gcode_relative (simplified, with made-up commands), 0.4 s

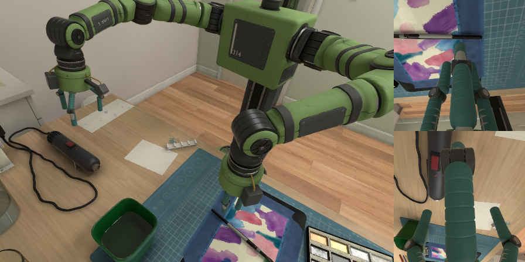R 656 -212 139, 14 1 -99, -59 -80 -9, 102. L 526 271 87, -1 0 -100, 49 -87 -1, 26. Camera 801 376 544, -58 -49 -65, -69 71 8

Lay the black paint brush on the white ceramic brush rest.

T1 G91 G1 X14.1 Y-0.2 Z-13.8 A0.0 B-0.5 C-2.8 S102.0
T2 G91 G1 X-0.1 Y1.1 Z-14.1 A-0.1 B0.0 C0.6 S26.5
